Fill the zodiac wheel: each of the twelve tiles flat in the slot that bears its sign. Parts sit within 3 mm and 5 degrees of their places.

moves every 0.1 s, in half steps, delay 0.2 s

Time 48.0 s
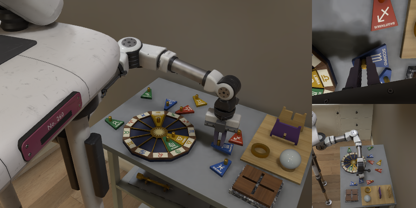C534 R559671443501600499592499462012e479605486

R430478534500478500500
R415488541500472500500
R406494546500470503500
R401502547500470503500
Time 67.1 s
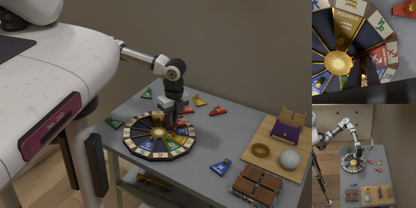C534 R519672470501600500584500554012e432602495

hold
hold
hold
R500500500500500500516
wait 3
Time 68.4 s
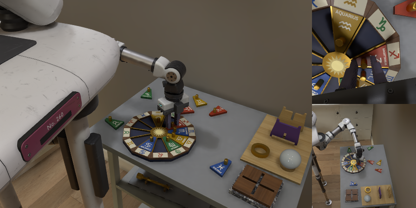C534 R519674470500600500584500554028e433603495

R494456518500494500500
R487466534500488500500
R478478559500480500500
R472484580500474500500
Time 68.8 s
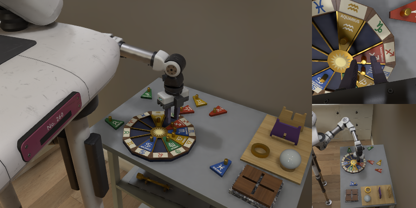C534 R518667472501600500583500556028e431600494

R463490600500466500500
R459492611500462500500e451508494
R457496615500462500500
R460502615500462500500
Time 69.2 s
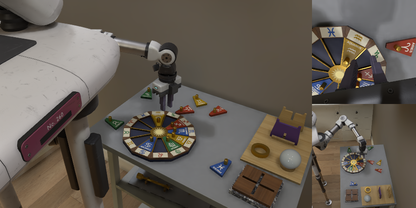C534 R512664488501600500571500571028e423599493

R457508615500462500500
R457510615501460502500
R457514615501460502500
R460518613503462500500
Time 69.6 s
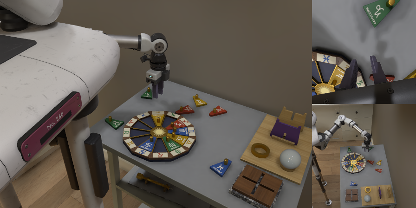C534 R504665512501600499549501587028e416601492

R466520597502468499500
R472518577502474499500
R484514550501484502500
R492508528501492502500
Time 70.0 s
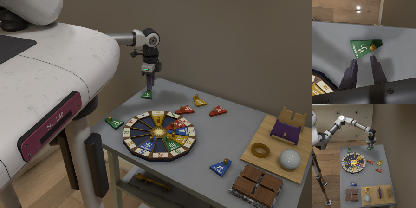C534 R497668533501600499526501596028e415604493

R496504511
hold
hold
hold
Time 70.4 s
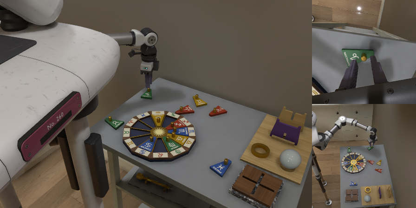C534 R495670538501600499521500598028e416605493

R503516500
R501532502
R500540500500498500500
R500530500
R500516500
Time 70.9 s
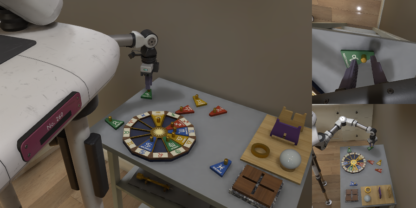C534 R495673538501600499521500598028e416607494

hold
R500502500
R500500500500500500473
hold
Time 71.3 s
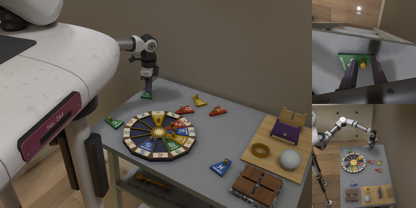C534 R495677538501600500520500598028e416608494

hold
hold
hold
hold
hold
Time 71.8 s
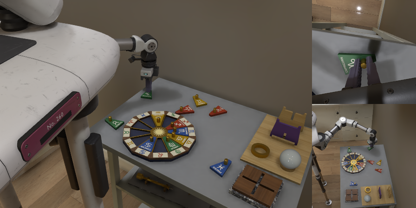C534 R495677538501600500520500598012e416608494

hold
R500472500
R502444499500502500500
R504430492500512500500
R505444483500526500500
R509464470500546500500
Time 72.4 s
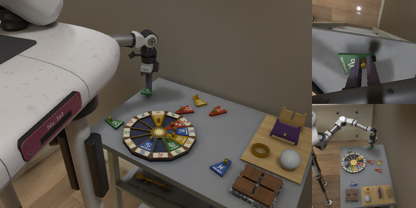C534 R495670538501600500521500598012e416606493

R511482460500564500500e490502498
R515490449500578500500
R517494445498586501500
R519492441497588500500
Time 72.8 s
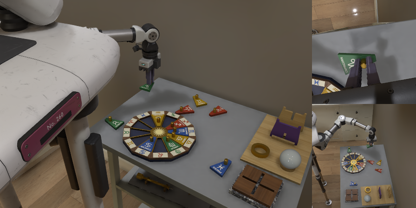C534 R497663532501600500554500584012e415602492

R519494441497590500500
R517494442499590498500
R517496442500590500500
R517496442500590500500
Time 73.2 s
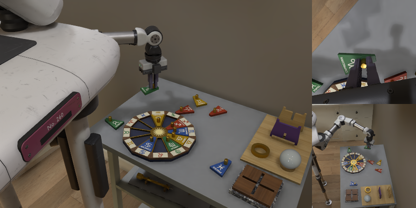C534 R500662520500600499593500538012e414604492

R517498442500590500500
R518500444499590498500e508520506
R517502442497590500500
R519502441500590500500
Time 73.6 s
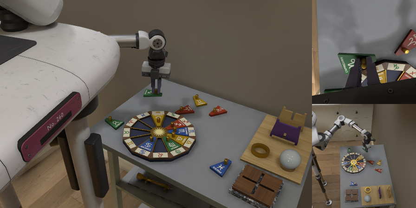C534 R503661508500600500597500476012e414605493

R519502441500590500500
R517502442500588500500
R517504445500588500500
R518506444500590500500
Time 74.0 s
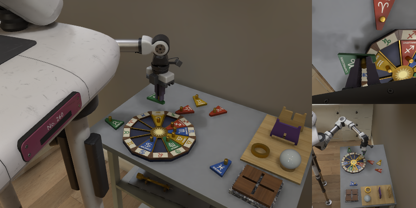C534 R507661497500600500564500424012e416608494

R519508441499590498500
R519508441499590498500
R517508445500588500500e525522508
R513506453500574500500
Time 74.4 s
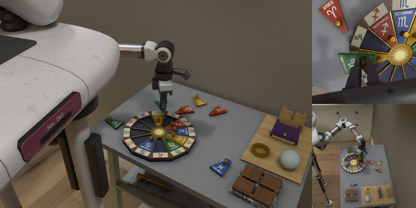C534 R510663485501600500508500400012e420610495

R511506463500558500500
R507506477500536500500
R504504486500522500500
R502502493500510500500
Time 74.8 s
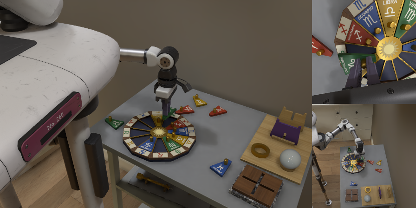C534 R513664476501600500460501408012e424614496

R500500497500506500500
hold
R500500500
hold
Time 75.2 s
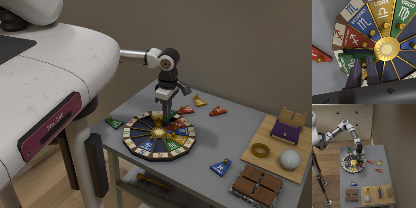C534 R513665475501600500454501411012e425614497

hold
R501524502
R501546502500498500500
R500544500
R500526500
R499516498
